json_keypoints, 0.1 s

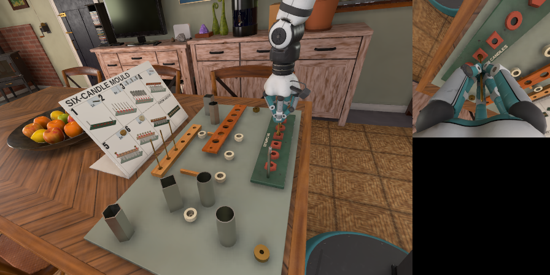R 445 -78 104, 0 0 -100, 100 -2 0, 0, tips 0 -7 148, 7 -2 147, 3 6 150, -6 7 148, -8 -3 150. Base. Camera 275 525 455, 52 -64 -56, -82 -56 -12
{"arm": {"points": [445.7, -78.1, 224.1, 435.2, -78.0, 104.2, 455.2, -78.5, 104.1], "thumb": [0.0, -7.4, 148.0], "index": [7.2, -1.7, 147.0], "middle": [3.1, 6.4, 150.4], "ring": [-5.7, 6.7, 147.7], "little": [-7.9, -2.6, 150.3]}, "base": [0.0, 0.0, 0.000]}

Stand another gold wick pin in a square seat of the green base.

{"arm": {"points": [445.0, -78.1, 218.1, 434.5, -78.0, 98.1, 454.5, -78.4, 98.0], "thumb": [0.0, -1.3, 144.9], "index": [1.3, 0.7, 143.5], "middle": [-2.6, -2.7, 145.4], "ring": [-1.0, 1.7, 144.8], "little": [1.6, 1.5, 145.1]}, "base": [-0.2, -0.2, 0.000]}
